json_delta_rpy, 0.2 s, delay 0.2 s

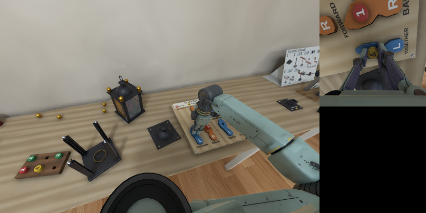R 513 -306 51, 1 0 -100, -97 26 -1, 24. Base. Camera 234 -21 570, 68 -19 -71, -27 -96 0

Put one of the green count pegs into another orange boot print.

{"arm": {"position": {"x": 0.5, "y": -0.1, "z": 0.8}, "grip": 0.29}}
